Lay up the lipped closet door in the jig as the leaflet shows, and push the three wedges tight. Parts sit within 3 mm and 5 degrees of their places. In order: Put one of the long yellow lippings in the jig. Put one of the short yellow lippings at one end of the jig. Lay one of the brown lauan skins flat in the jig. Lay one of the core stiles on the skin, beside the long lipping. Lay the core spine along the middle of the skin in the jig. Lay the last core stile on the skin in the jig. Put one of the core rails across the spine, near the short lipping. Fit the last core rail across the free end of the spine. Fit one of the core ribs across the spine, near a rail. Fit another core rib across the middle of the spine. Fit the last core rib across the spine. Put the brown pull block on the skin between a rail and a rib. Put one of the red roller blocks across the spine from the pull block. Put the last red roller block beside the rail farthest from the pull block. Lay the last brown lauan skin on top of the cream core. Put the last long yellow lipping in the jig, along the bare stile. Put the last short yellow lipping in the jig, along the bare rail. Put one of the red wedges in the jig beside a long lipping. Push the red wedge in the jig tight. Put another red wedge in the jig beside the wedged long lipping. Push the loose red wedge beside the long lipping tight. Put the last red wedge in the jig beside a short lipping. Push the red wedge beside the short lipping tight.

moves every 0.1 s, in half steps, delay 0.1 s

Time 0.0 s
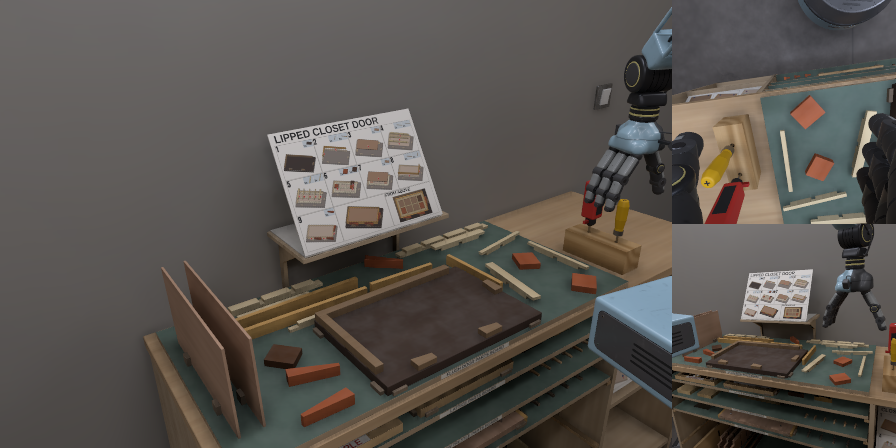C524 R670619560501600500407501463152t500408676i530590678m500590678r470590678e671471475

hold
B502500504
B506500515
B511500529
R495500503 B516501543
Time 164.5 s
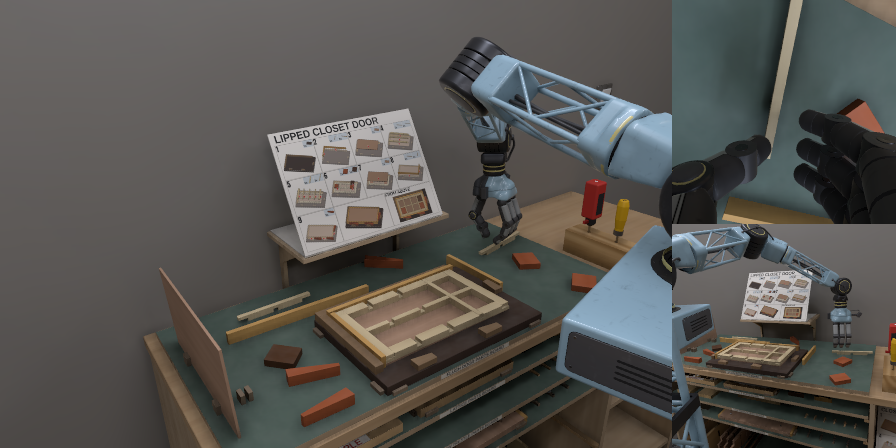C524 R608666613507600494576491436024t500475676i530523679m500523679r470522678e568542524

R519516533502516501500
R508508515
hold
hold
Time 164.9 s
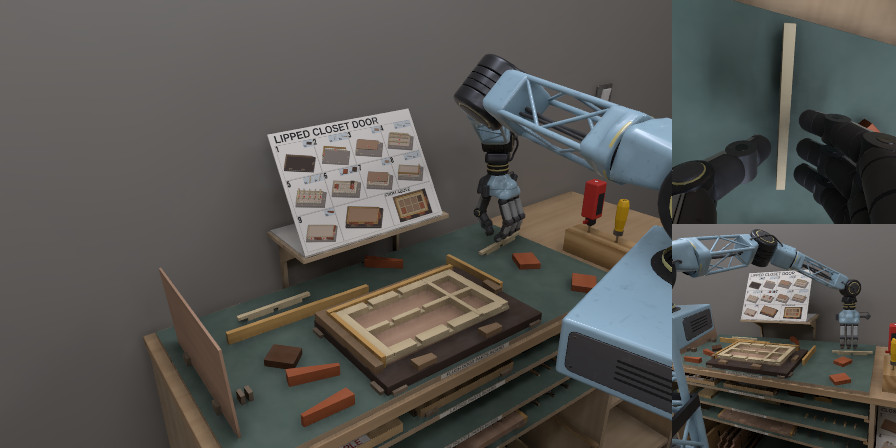C524 R613669623506600494566492425024t500475676i530523679m500523679r470522678e575549528

hold
hold
hold
hold
R503520499
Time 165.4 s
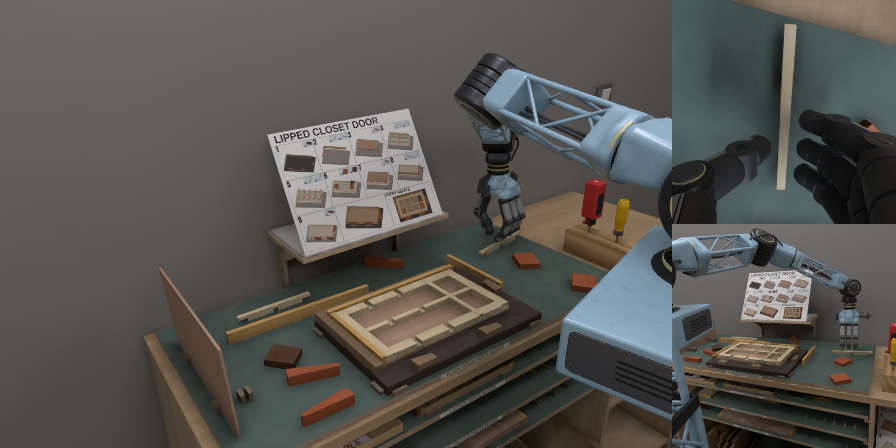C524 R613669623506600495566492425024t500475676i530523679m500523679r470522678e575549528

R505540497500502500500
R503548497
R501538498
R501520498
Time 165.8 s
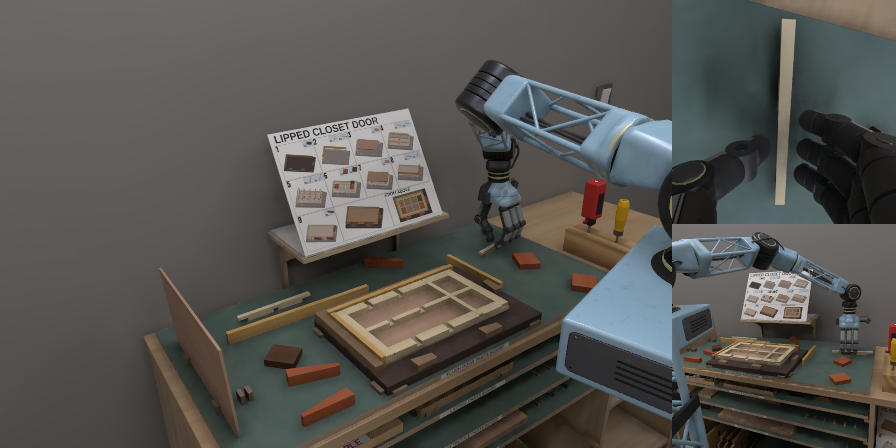C524 R614676622506600494565492425024t500475676i530523679m500523679r470522678e576553529

hold
Ri500500499
Rt500502500i500497499m500497499r500497499
Rt500505500i500494499m500494499r500494499
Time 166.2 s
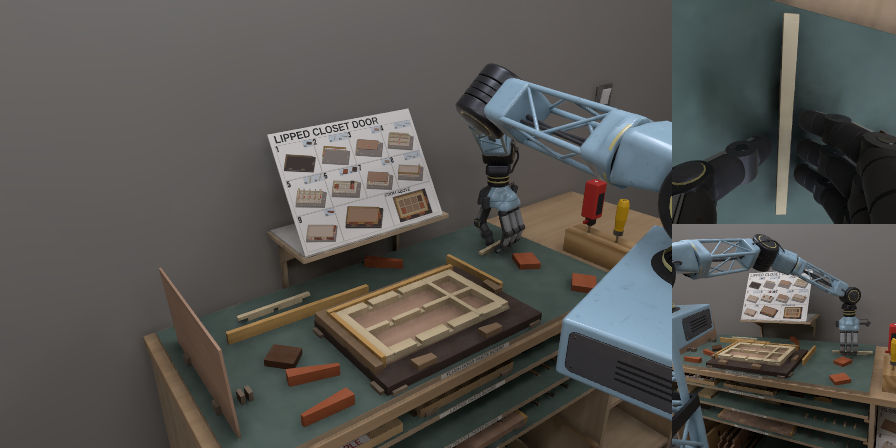C524 R614678622505600495565493425024t500476676i530523679m500523679r470522678e576554529

Ri500495500m500494500r500494500
Rt500505500i500496500m500495500
Rt500505500i500496500m500496500r500496500
Rt500505500i500495500m500495500r500495500
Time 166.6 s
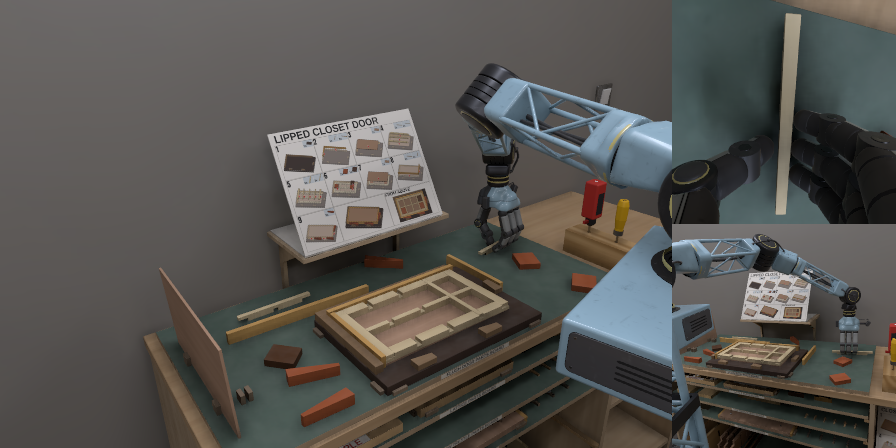C524 R614678623505600495565493425015t500478676i530517678m500517678r470516678e576554529

Rt500506500m500495500r500495500
Rt500506500i500496500m500495500r500495500
Rt500501499i500499500m500499500r500499500
Rt500507497i500498499m500497499r500497499
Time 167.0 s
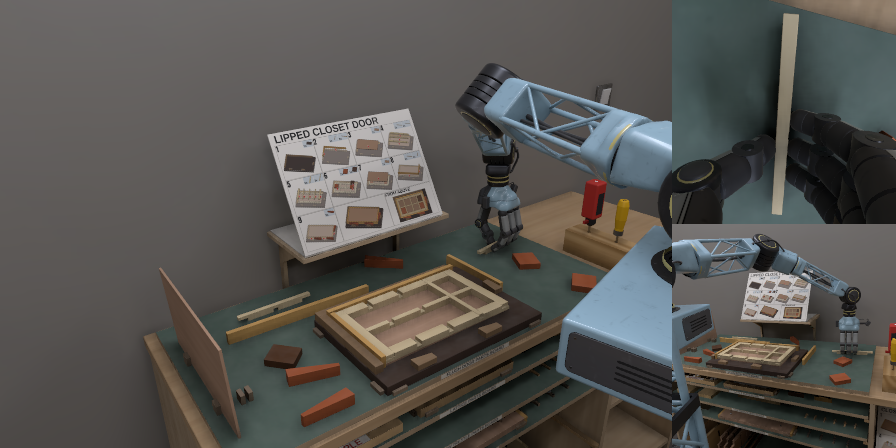C524 R614677623505600495565493425009t500480677i530514678m500513679r470512679e576554529

Rt500512495i500495498m500495498r500495498
Rt500517493i500493497m500493497r500493497
Rt500515494
Ri500492497m500492496r500492496
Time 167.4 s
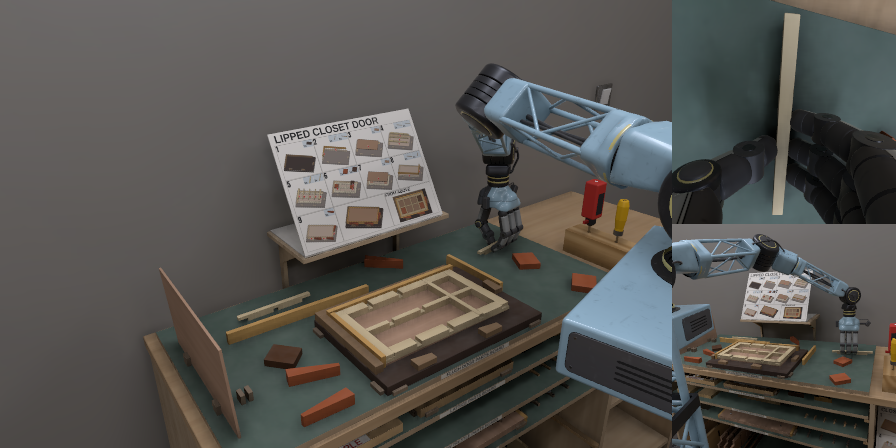C524 R614678623505600495565493425008t500482676i530513678m500513678r470512678e576554529

hold
Rr500492497
Rm500492497
R501498496
R496478488498496499500e482486490
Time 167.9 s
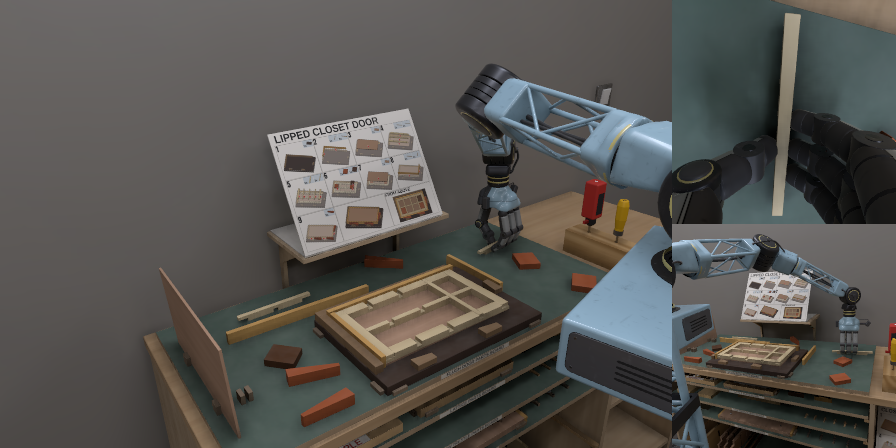C524 R614678622505600495565493425007t500482676i530513678m500512678r470512678e576554529

R489456475498490499500
R474448456501482498500
R467458439501474498500
R459470426498470499500
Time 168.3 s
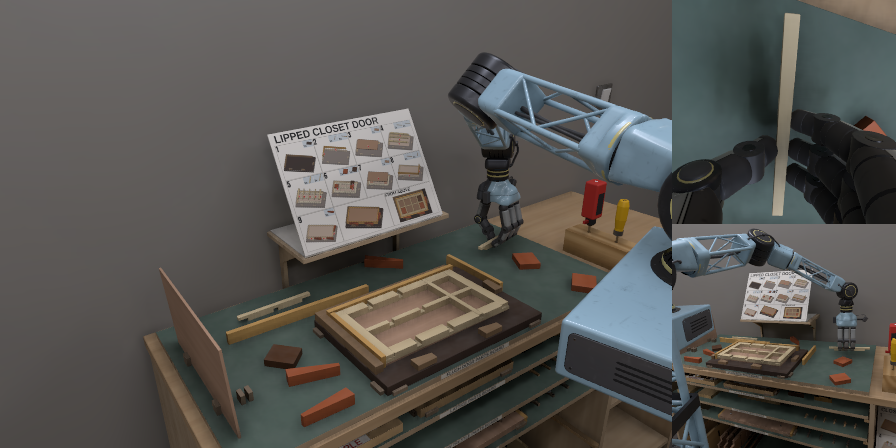C524 R611671617506600495571492430007t500482676i530513678m500512678r470512678e570546526

R459476421498468499500
R455476418498468499500
R453476417498468499500e450436446
R456478422498468499500
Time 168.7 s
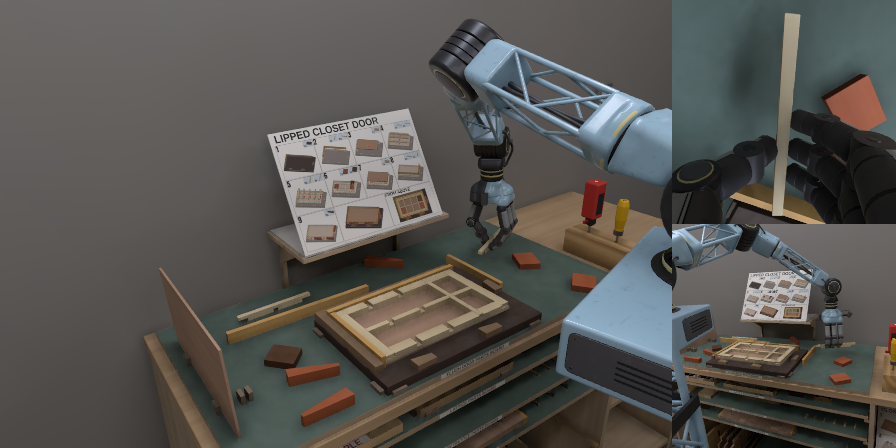C524 R603665601507600497585492448007t500482676i530513678m500512678r470512678e559530516

R457482425498470499500
R455482424498470499500
R450480421498470499500
R452482423498472499500
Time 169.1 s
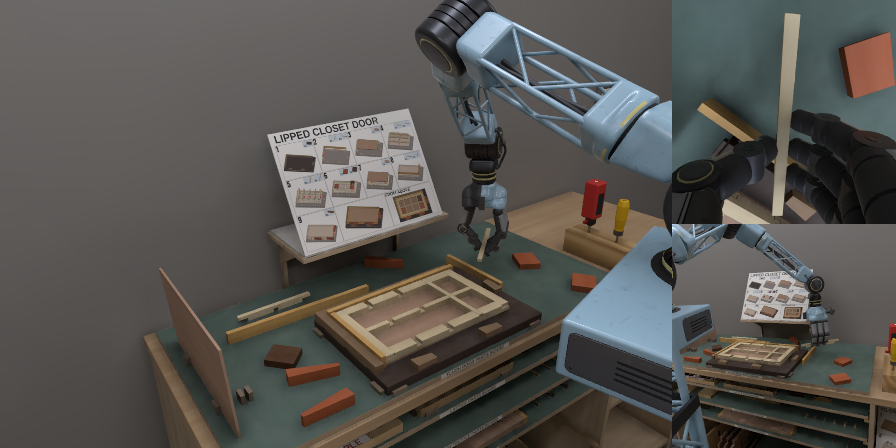C524 R593661584508600498595492469007t500482676i530513678m500512678r470512678e551517505

R454486428498472499500
R452488428498472499500e475458448
R448490422498470499500e474458443
R449490424498470499500e480460447
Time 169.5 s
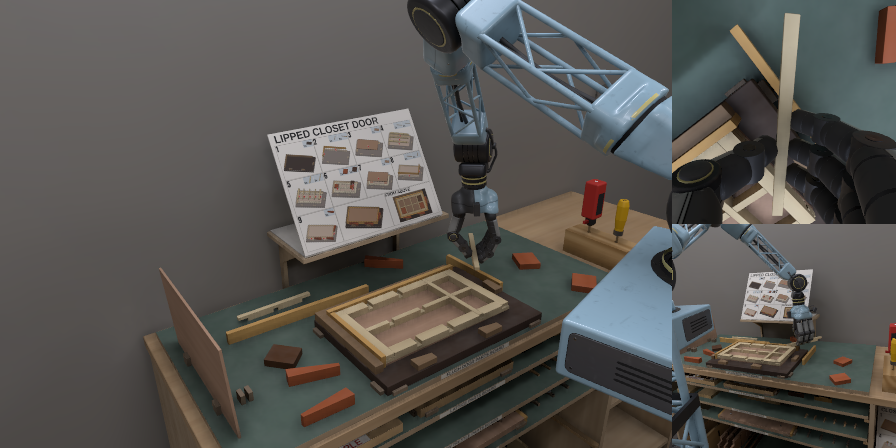C524 R583658568508600499599492490007t500482676i530513678m500512678r470512678e546506493

R453492430498472499500
R450494429498472499500
R445496423500470500500
R447498424500472500500
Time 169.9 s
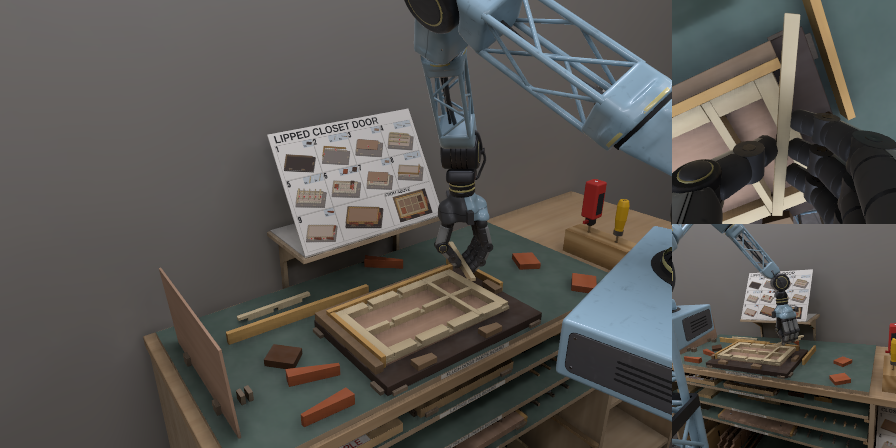C524 R572656552508600501599492512007t500482676i530513678m500512678r470512678e543497482

R451504431498474499500
R445510431498470499500
R437514429498468499500
R440518434497470501500
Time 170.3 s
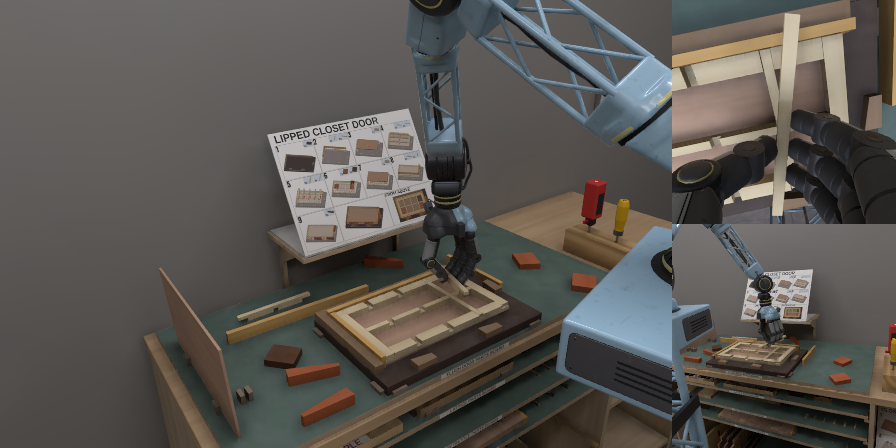C524 R560657537508600502594491534007t500482676i530513678m500512678r470512678e541491472

R446524447497474501500
R458530461500480500500
R468534470500484500500
R480524483
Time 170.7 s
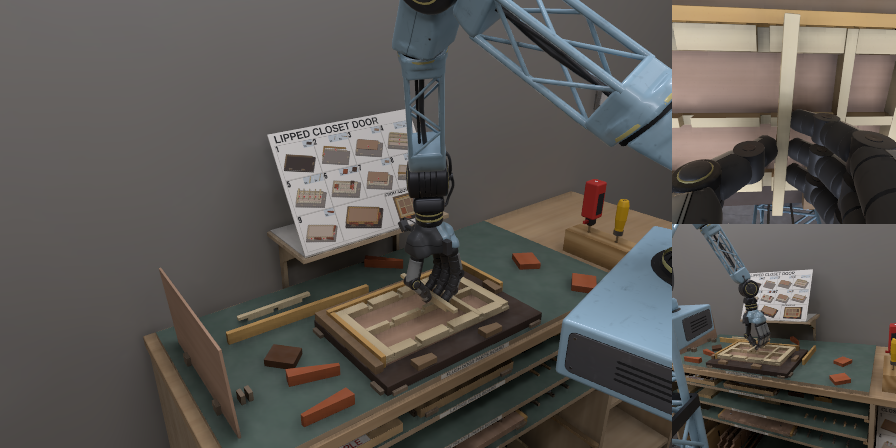C524 R548662525508600503585492551007t500482676i530513678m500512678r470512678e537491467

hold
hold
hold
hold
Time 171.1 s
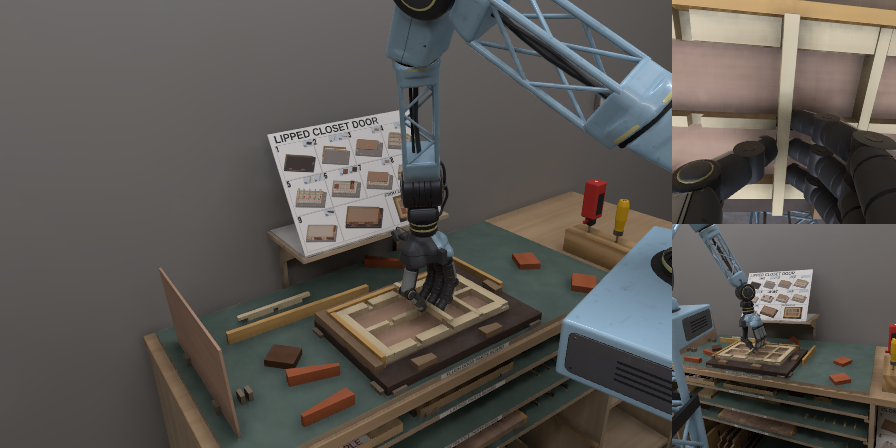C524 R546665523508600503583492555007t500482676i530513678m500512678r470512678e536493468

hold
R502504501499500502500
R501508503501500503500
R501510504501500503500
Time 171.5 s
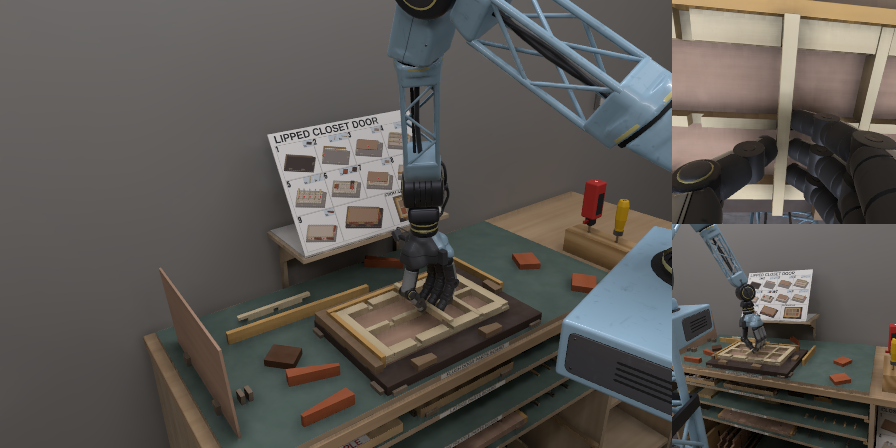C524 R546665523507600503583492555007t500482676i530513678m500512678r470512678e537493469

R497510503
hold
hold
hold
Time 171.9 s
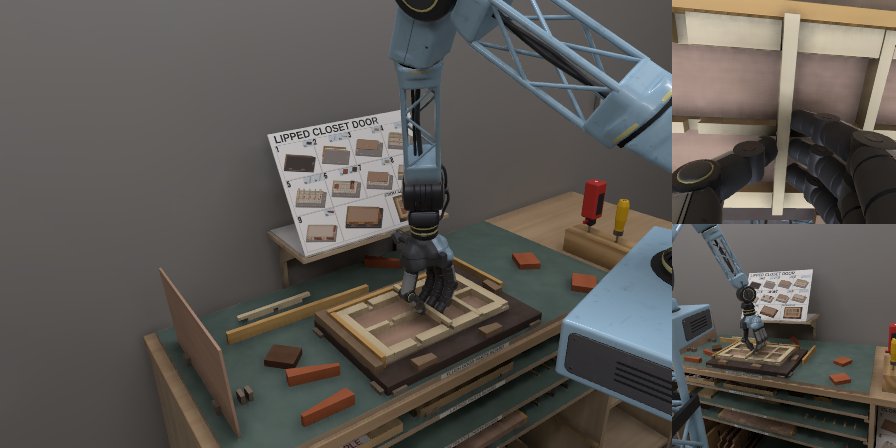C524 R546667524506600504583493555007t500482676i530513678m500512678r470512678e537494471

Rt500510497i500494498m500494498r500494498
Rt500503499i500498499m500498499r500498499
Rt500499500i500501500m500501500r500501500
hold
Rt500499500i500501500m500501500r500501500
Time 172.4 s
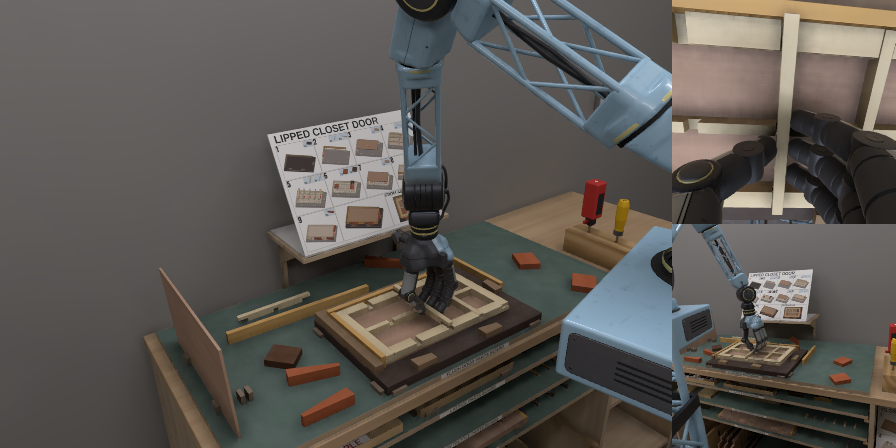C524 R546667524506600504584493555009t500481676i530514678m500513678r470513678e538494471

Ri500501500m500501500r500501500
Rt500497500i500503500m500503500r500503500
Rt500496500i500503500
Ri500503500m500503500r500503500
Rt500499500i500503500m500503500r500504500
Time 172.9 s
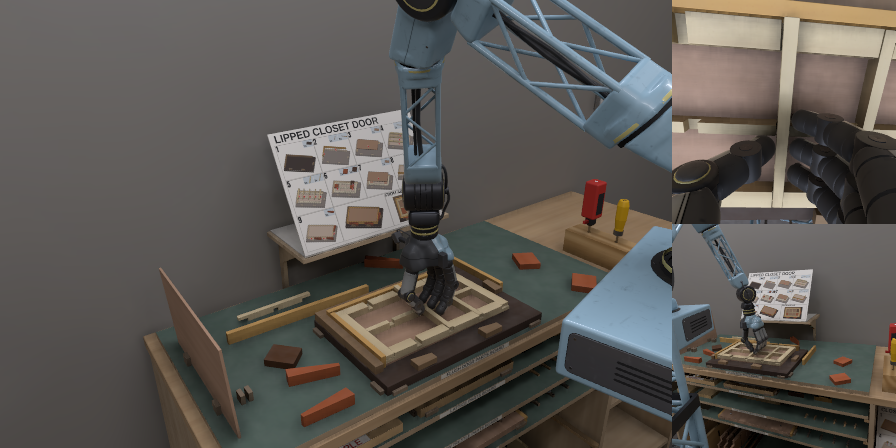C524 R546667524506600504584493555013t500479676i530516678m500515678r470515679e538494471

Rt500501500m500503500
hold
hold
R480484496500492500500t500498500i500503500m500503500r500504500
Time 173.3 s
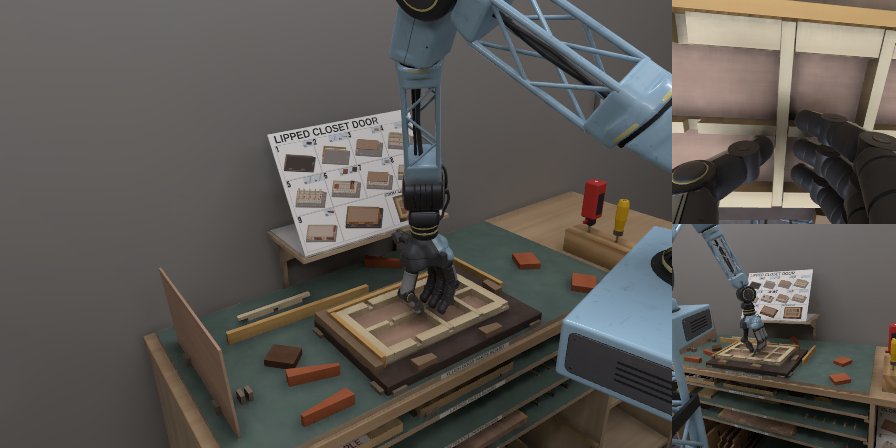C524 R546667524506600504584493555018t500478676i530519678m500519678r470519679e538494471

R458470488498482499500m500503500
R435468481499474497500t500497500e470492438
R421474476499468497500e464500436
R411478477499464497500i500501500
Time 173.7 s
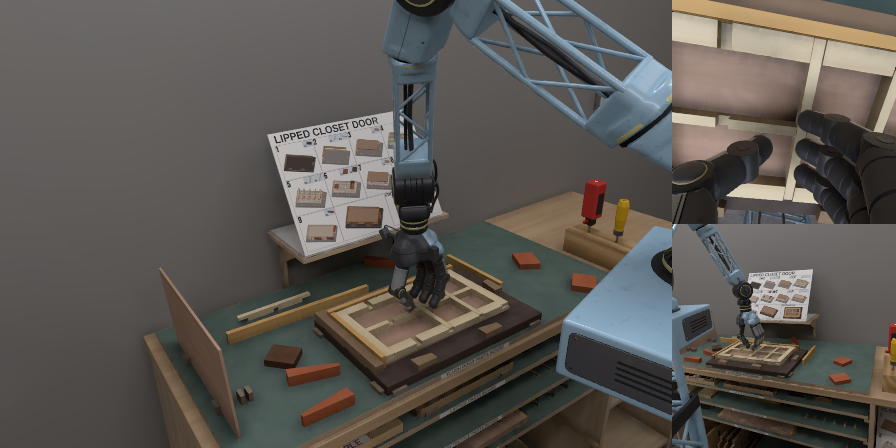C524 R540663522506600503578493562022t500477676i530521678m500522678r470522679e535492463

R405480475499462497500
R401486474499462497500
R401490474499462497500
R407494476499464497500
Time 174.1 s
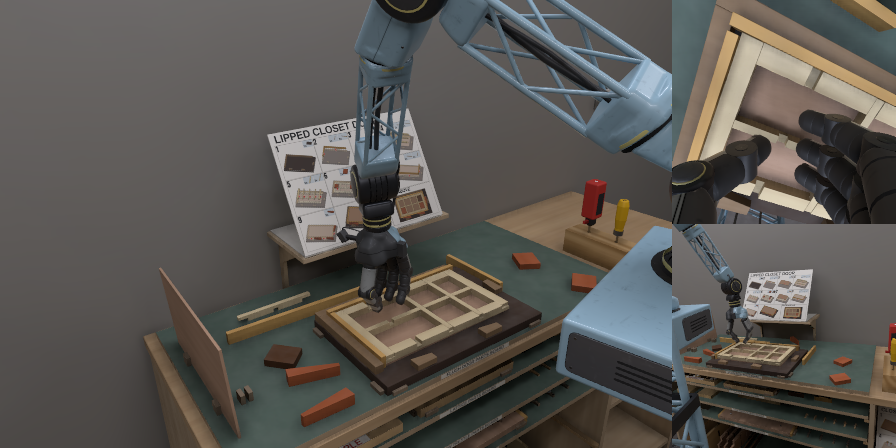C524 R518658517507600504556493582024t500475676i530523678m500522678r470523679e528493451

R415498478499466497500
R412504480499464497500
R406508480498462499500
R409510483498464499500
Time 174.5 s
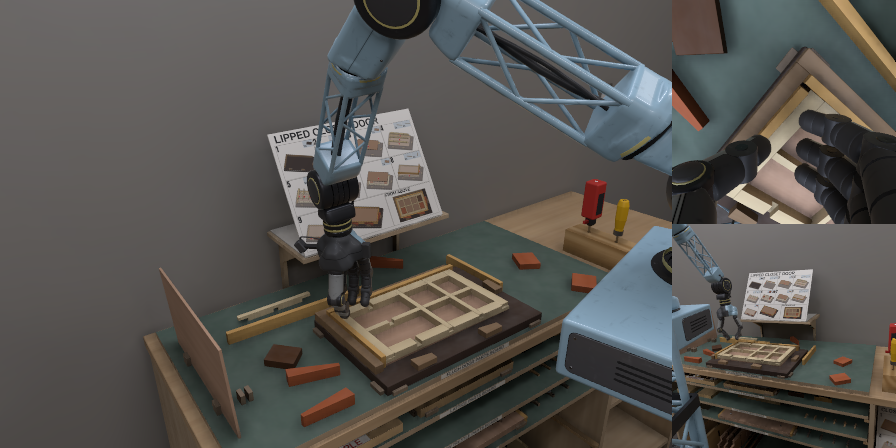C524 R498658512508600505532493595024t500475676i530523678m500522678r470523679e522497444

R416512487501466498500
R419514497501468498500
R418516507500468500500
R420516526500466500500
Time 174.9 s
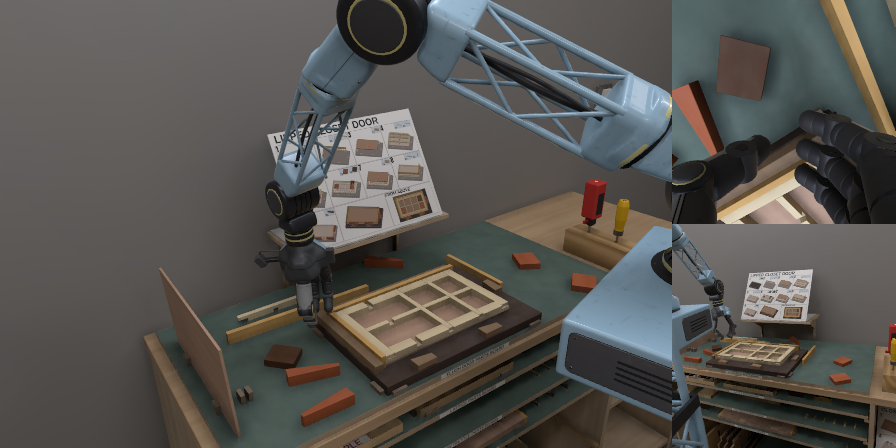C524 R479660510509599507506493600024t500475676i530523678m500522678r470523679e517505442

R425512543500464500500e481554527
R438506555500468500500
R450502562500472500500
R458504577500470500500
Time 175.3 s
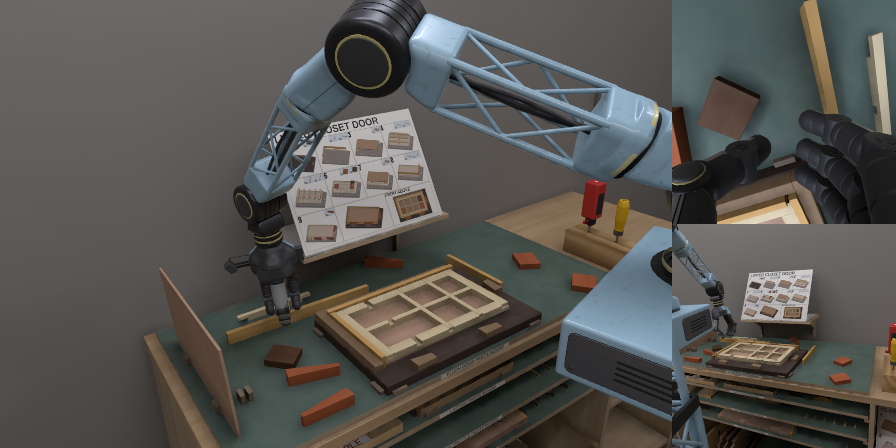C524 R463663518509599508481493598024t500475676i530523678m500522678r470523679e513516447

R458510589503466499500
R465514587503468499500
R473516575500474500500
R481520563501478503500
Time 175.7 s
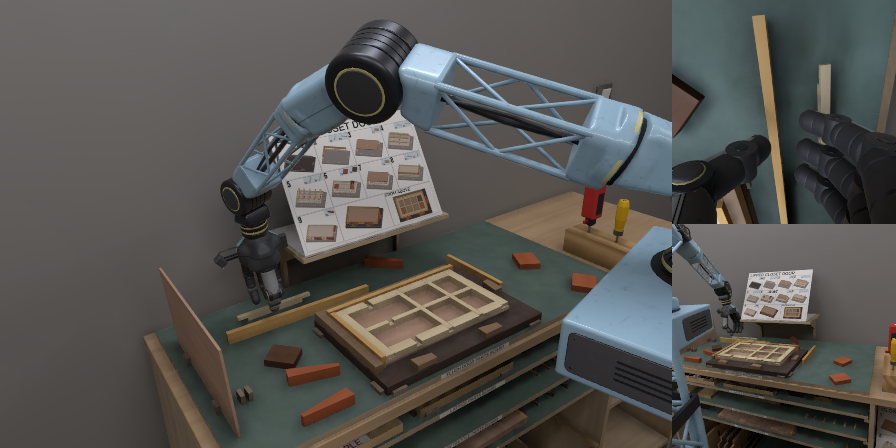C524 R454665535509599511459494591024t500475676i530523678m500522678r470523679e512528459

R488524551501482503500
R491516529502490501500
R497506510
hold
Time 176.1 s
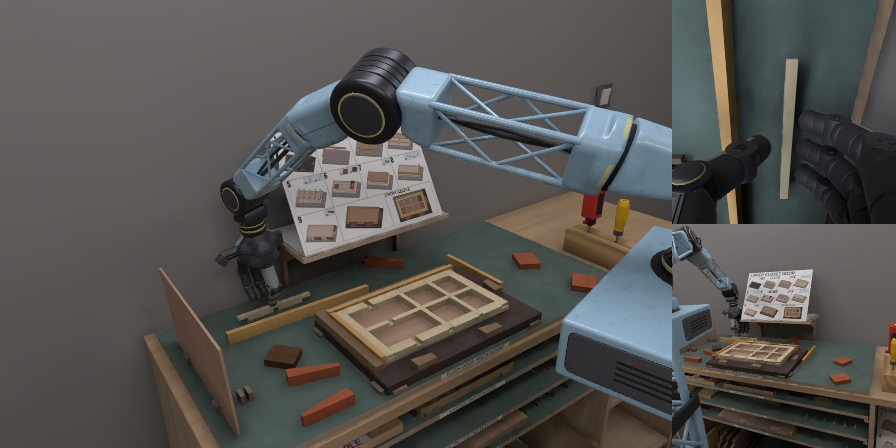C524 R451669546508599512447494585024t500475676i530523678m500522678r470523679e514538468

hold
hold
R498518506
R496534511501500503500
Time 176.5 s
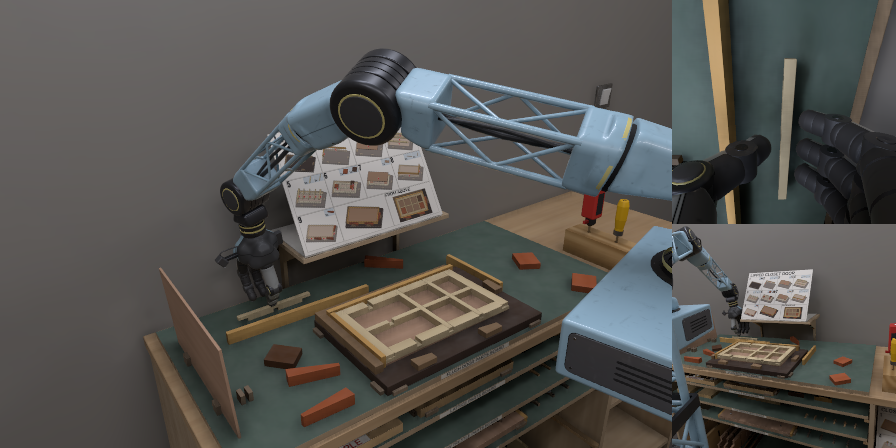C524 R451669546507599512447493585024t500475676i530523678m500522678r470523679e514538468

R499544510
R501538504
R503524499
hold
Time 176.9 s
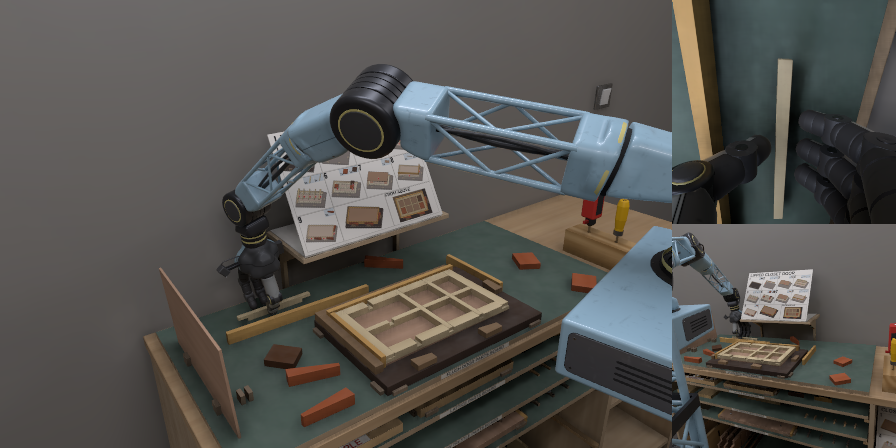C524 R450677548506599513448493585024t500475676i530523678m500522678r470523679e513544470

hold
Rt500502500i500498500m500497500r500497500
Rt500505500i500495500m500494500r500494500
hold
R499502502t500505500i500495500m500494500r500494500
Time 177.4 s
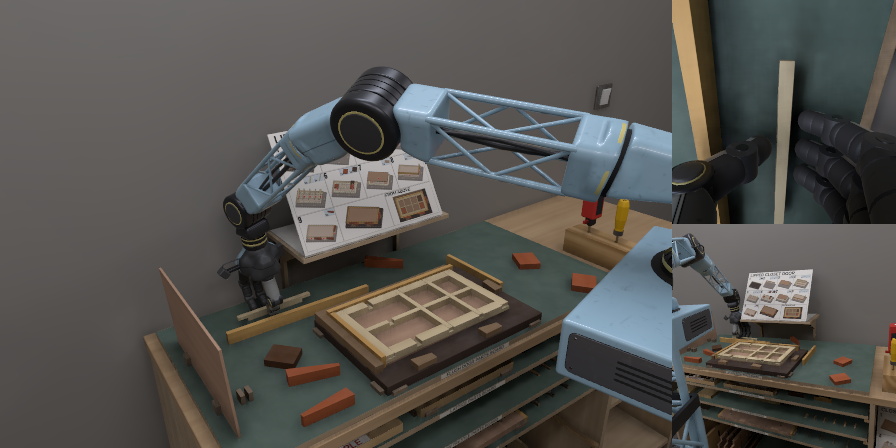C524 R450678547506599512447493585022t500476676i530522678m500521678r470522679e513545470

Rt500505500i500494500m500494500r500494500
Rt500505500m500494500r500494500
Rt500505500i500494500m500494500r500494500
Rt500500499i500494499m500499499r500493499
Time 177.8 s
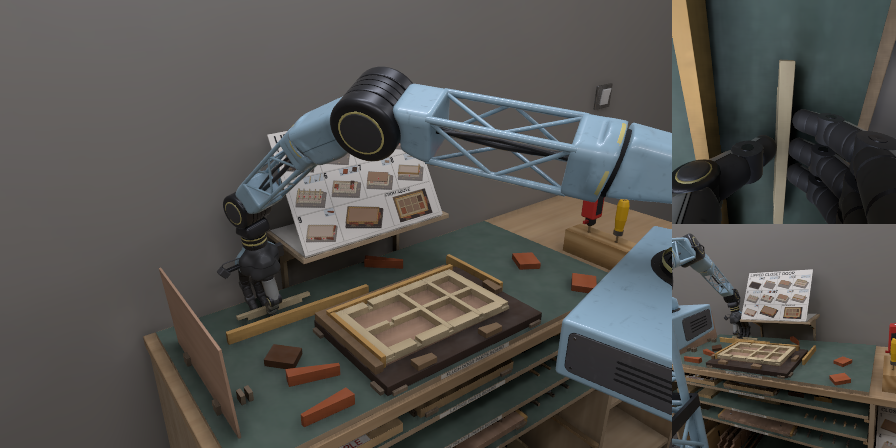C524 R450678548506599513448492585010t500481676i530517679m500514679r470514679e513545470

Rt500500499i500493499r500499499
Rt500503499i500498499m500497499r500498499
Rt500509497i500496498m500494498r500497498
Rt500514495i500494497m500492498r500493498
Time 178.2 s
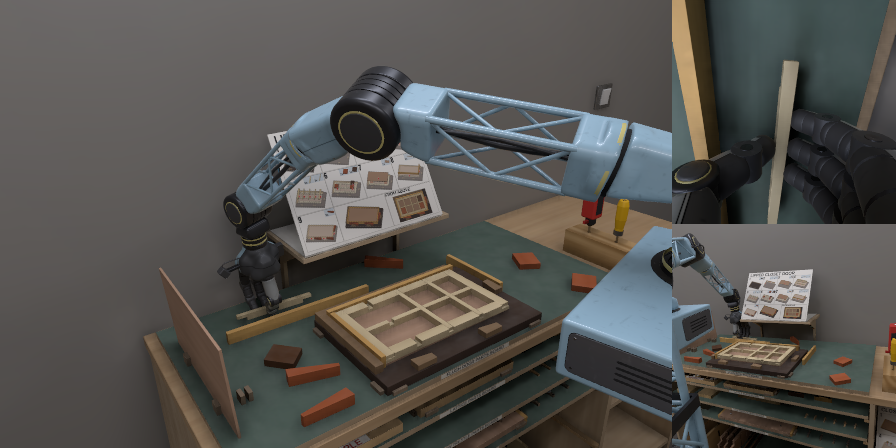C524 R450677548506599513448492585010t500480676i530514679m500513678r470511679e513544470

Rt500517494i500491497m500490497r500491497
hold
hold
Rm500490496
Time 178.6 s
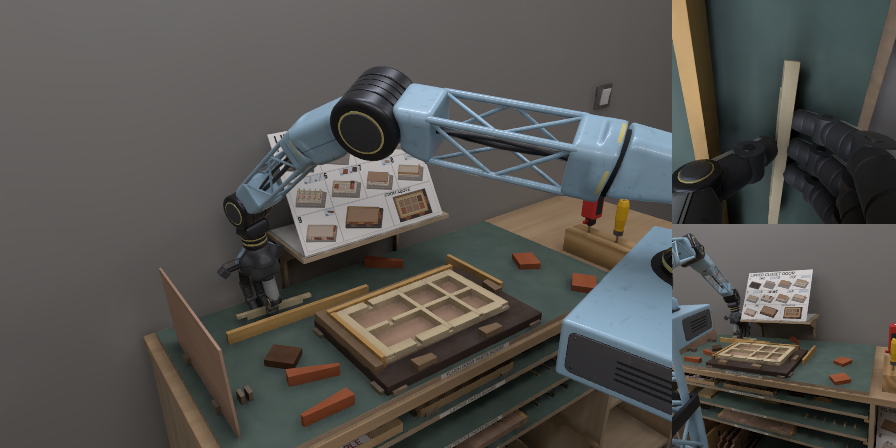C524 R450678548506599513448492585007t500482676i530514678m500512679r470511679e513545470

hold
Rt500512495i500494497m500493497r500493497
Rt500504498i500498499m500498499r500498499
Rt500499500i500501500m500501500r500501500
hold
Rt500499500i500501500m500501500r500501500
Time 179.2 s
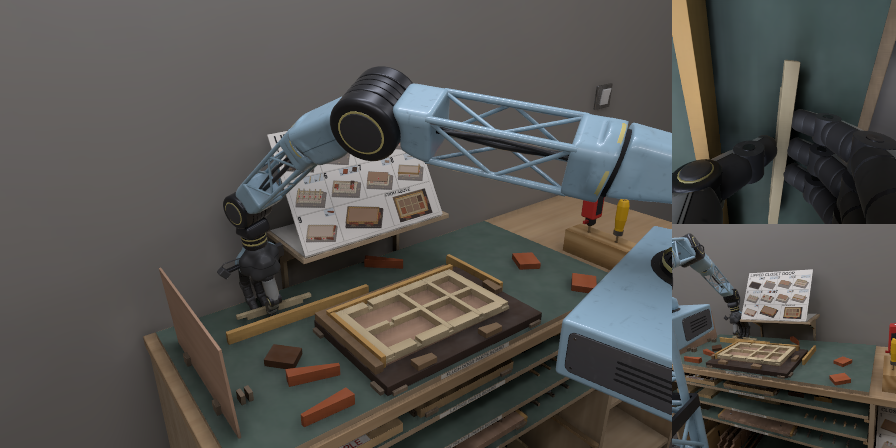C524 R450678548506599513448492585009t500481676i530514678m500513679r470512679e513545470

Rt500499500i500502500m500501500r500501500
Rt500497500i500504500m500503500r500503500
Rt500493500i500508500m500508499r500509499
Rt500490500i500510500m500509499r500511499
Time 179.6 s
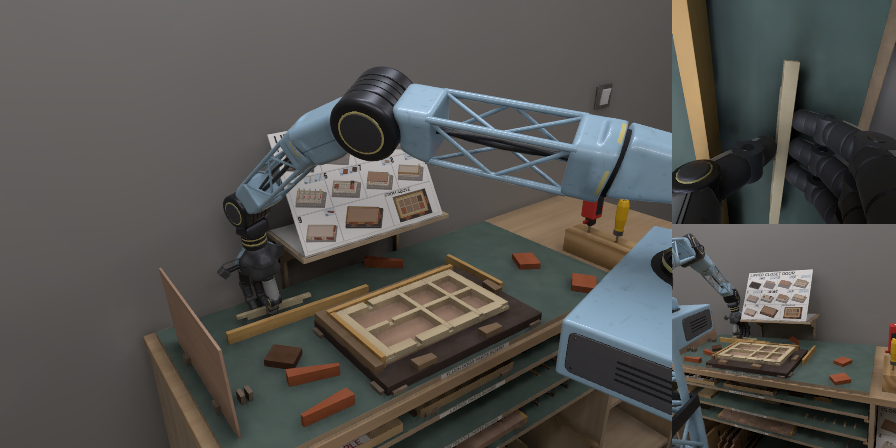C524 R450678548506599513448492585011t500481676i530515678m500514679r470513679e513545470

Rt500489500i500509500m500506499r500508499
Rt500490500i500503500m500503500
Ri500499500
hold
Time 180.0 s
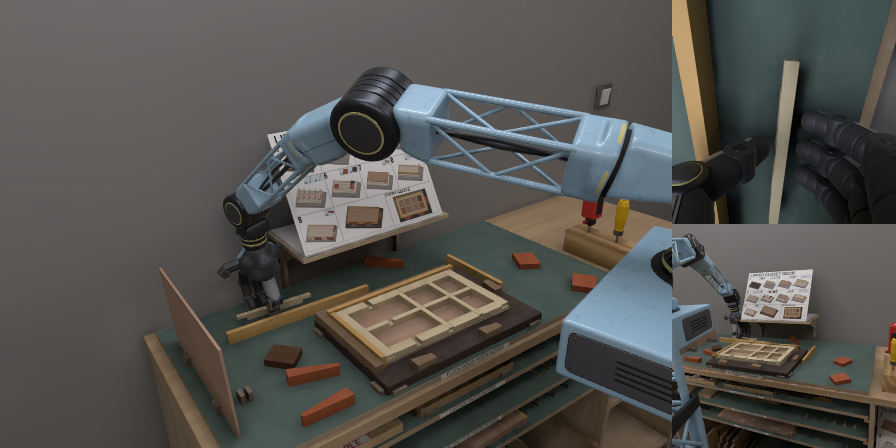C524 R450678548506599513448492585026t500473675i530525678m500522678r470523678e513545470

Ri500498500
Rr500499500
Rt500498501
Rt500497501
Rt500502501
Rt500503501
hold
Rt500504500
Rt500505498i500497499m500497499r500498499
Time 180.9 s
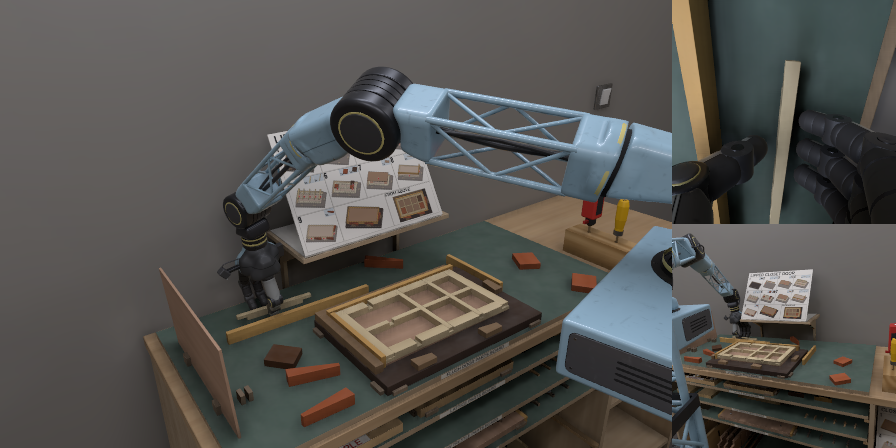C524 R450678547506599512447493585028t500472676i530523678m500523678r470522678e513545470

R499500502t500510497i500494499m500494499r500495499
R499486502t500513495i500493498m500493498r500493498
R500466500t500510497
R500456500t500496502i500504501m500504501r500504501
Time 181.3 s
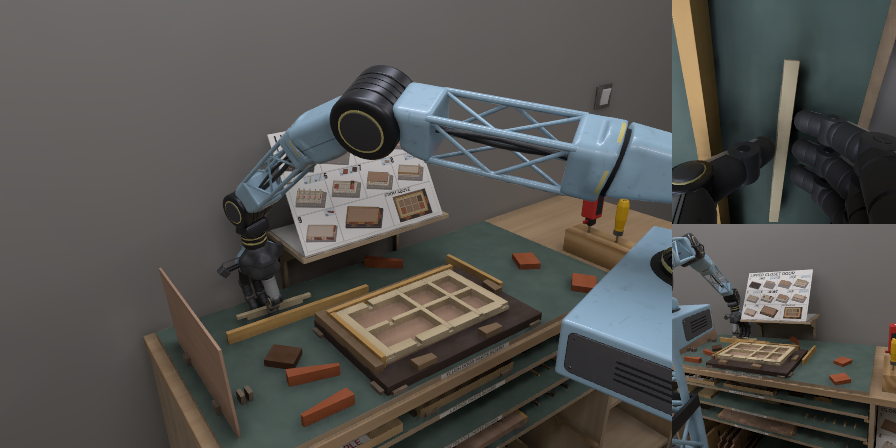C524 R450676548506599513448493585013t500481673i530517677m500517677r470517676e513544470

R500460500r500506502
R502478501
hold
Rt500498501
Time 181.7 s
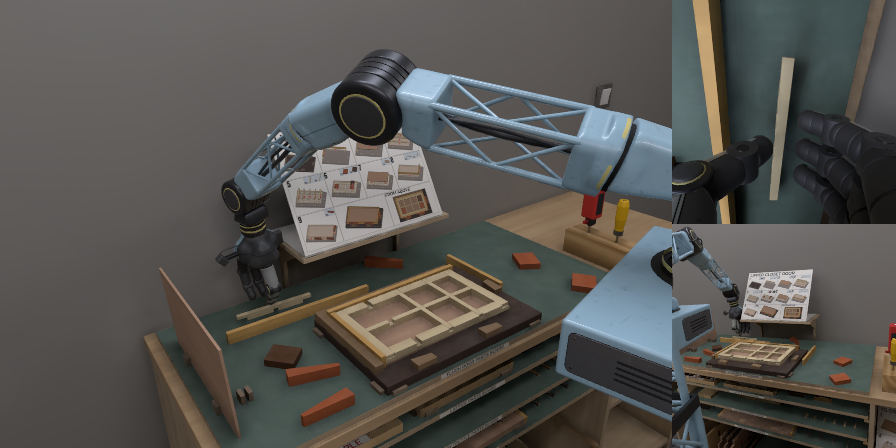C524 R450669548506599513448492585022t500477675i530521678m500521678r470522678e514538469

R500500500m500501500
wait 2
R485500493496504507500
R471506486491506514500
R473520485491506514500
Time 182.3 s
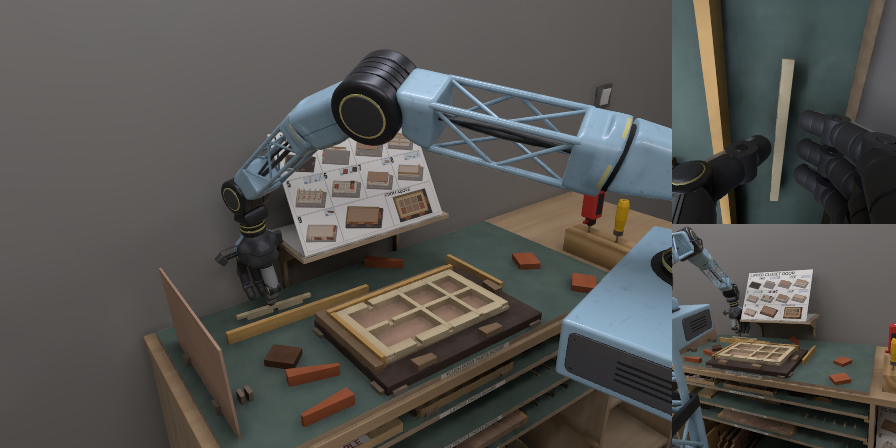C524 R449669547504599512449492585024t500475676i530522678m500522678r470522678e514538470

R482536490494504511500
R489540494
R498532499
R502518501499500502500
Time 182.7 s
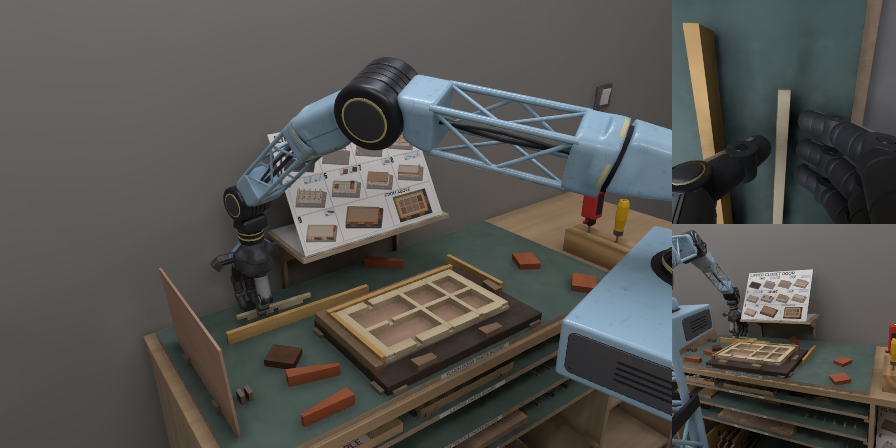C524 R444676545498600507452492587024t500475676i530522678m500522678r470522678e515542473

hold
R500500500t500502500i500499500m500498500r500499500
Rt500505500i500495500m500495500r500495500
hold
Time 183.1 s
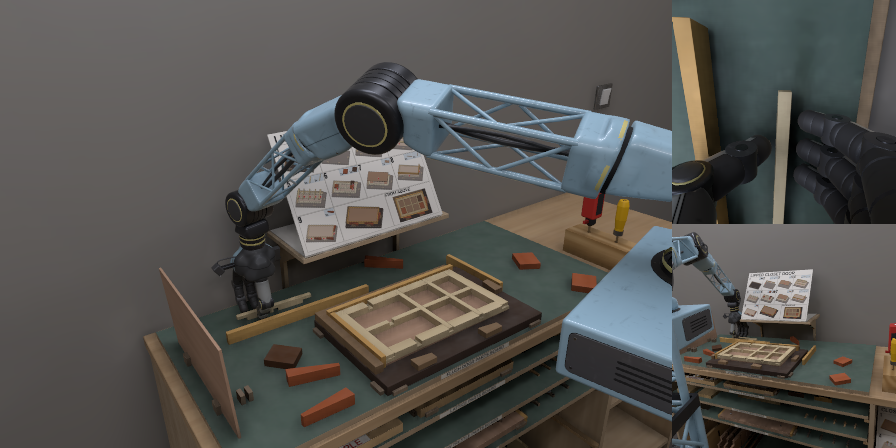C524 R445678545497600507452492587024t500475676i530522678m500522678r470522678e515543473

Rt500505500i500495500m500495500r500495500
Rt500505500i500495500m500495500r500495500
Rt500505500i500495500m500495500r500495500
Rt500505500i500495500m500495500r500495500
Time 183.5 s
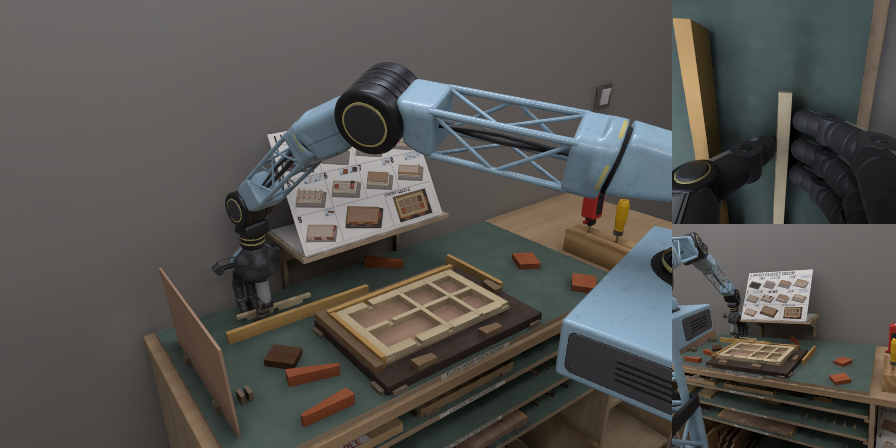C524 R445678544497600507452492587013t500481676i530516678m500517678r470517678e515543473

Rt500499500i500499500m500495500r500499500
Rt500508496i500496498m500496498r500496498
Rt500517492i500492496m500492496r500492496
Rt500525488i500489495m500489495r500488495
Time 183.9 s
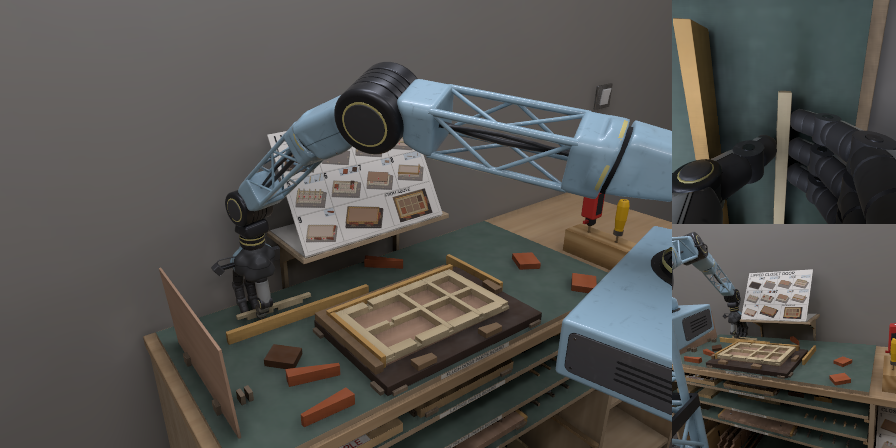C524 R445678545497600507452492587009t500481676i530514678m500514679r470514678e515543473

Rt500523489m500489495
Ri500489496
hold
hold
R488500492
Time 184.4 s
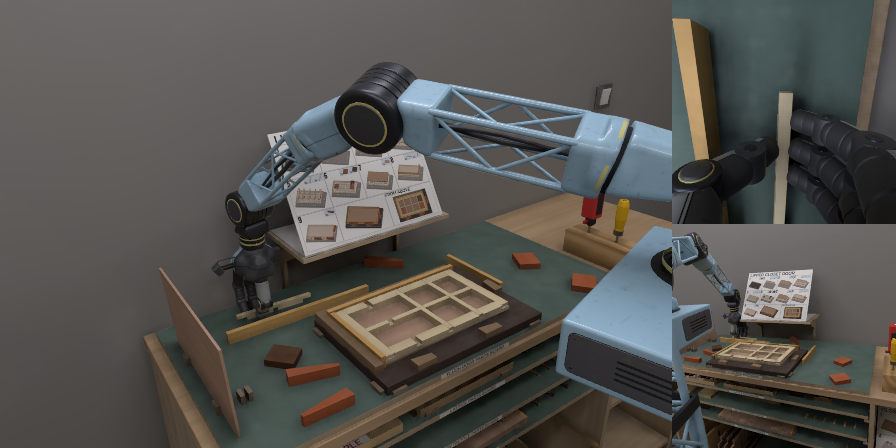C524 R445678544497600507452492587006t500484675i530513678m500513678r470513677e515543473

R475498486
R468498481
R471498484t500516493i500491497m500491497r500492497
R484500491t500506498i500497499m500497499r500497499
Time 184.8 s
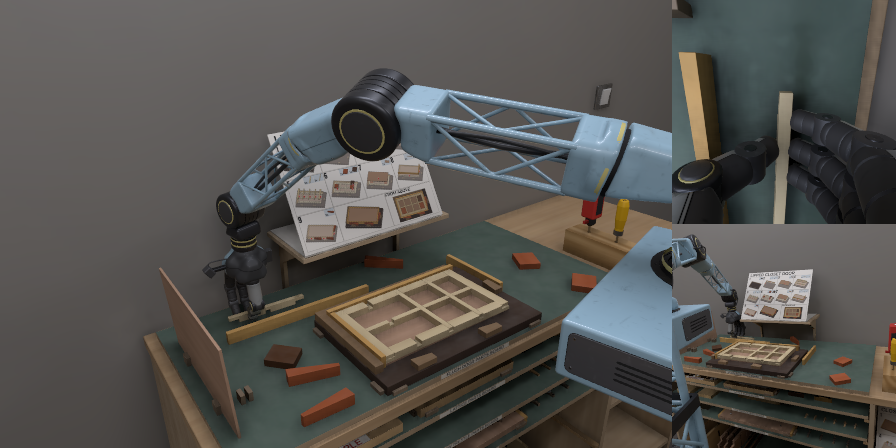C524 R439678541497600507452492587006t500484675i530513678m500513678r470513678e514545472

Rt500499500i500501500m500501500r500501500
hold
Rt500499500i500501500m500501500r500501500
Ri500501500r500501500
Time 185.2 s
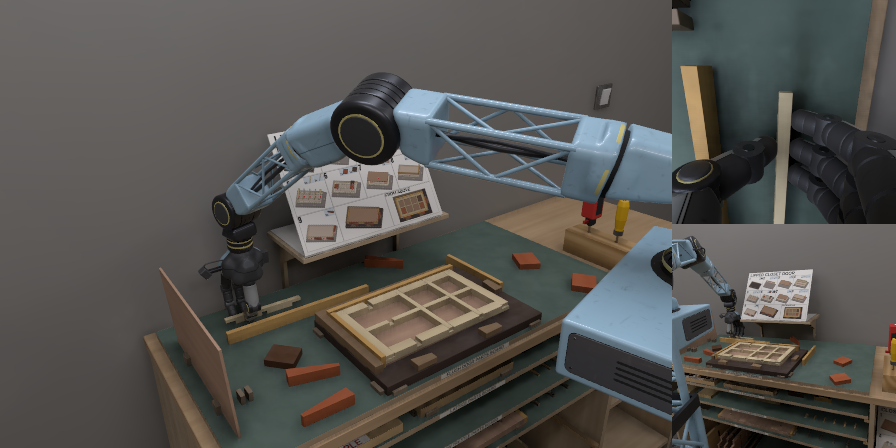C524 R438678541497600507452492587010t500482676i530515678m500515678r470515678e513547471

Rt500498500i500503500m500503500r500503500
Rt500494500i500506500m500507500r500506500
Rt500493500
Rt500496500m500504500
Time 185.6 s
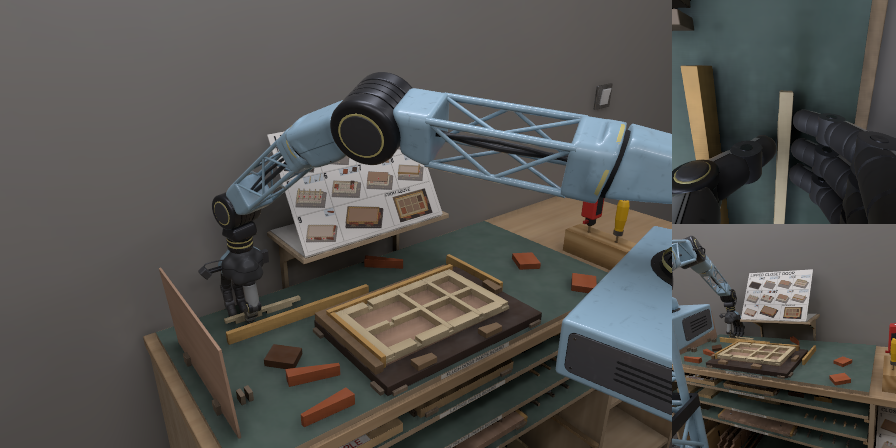C524 R438678541497600507452492587017t500479676i530518678m500519678r470519678e513547471

Ri500502500
hold
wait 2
R513498506
R523498514
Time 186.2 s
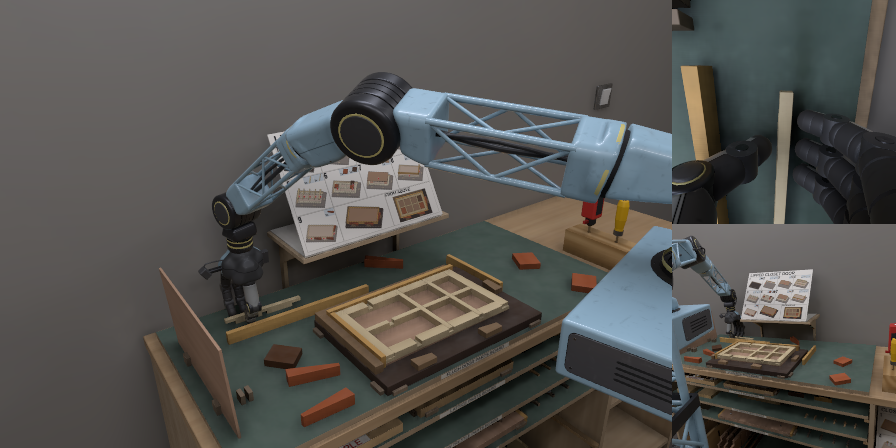C524 R438678541497600507452492587022t500476676i530521678m500521678r470521678e513547471

R527500519
R526504517e504494506
R518504510
hold
